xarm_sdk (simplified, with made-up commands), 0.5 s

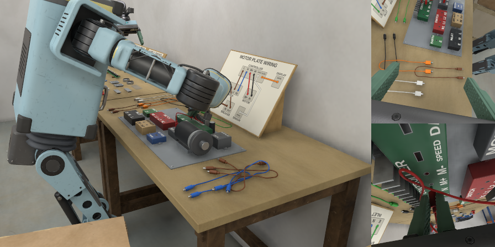R 443 -96 62, -1 70 -71, -100 0 1, 11. L 360 383 295, 1 -70 -71, -100 -1 0, 100. Base. Camera -190 -1262 518, 43 83 -35, 89 -46 0
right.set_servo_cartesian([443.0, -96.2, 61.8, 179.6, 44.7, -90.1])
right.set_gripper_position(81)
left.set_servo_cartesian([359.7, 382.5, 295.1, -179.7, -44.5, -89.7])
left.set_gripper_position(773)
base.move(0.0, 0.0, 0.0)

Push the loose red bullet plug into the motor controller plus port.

right.set_servo_cartesian([442.2, -98.3, 58.5, 179.6, 44.7, -90.1])
right.set_gripper_position(1)
left.set_servo_cartesian([359.5, 382.5, 295.2, -179.6, -44.5, -89.7])
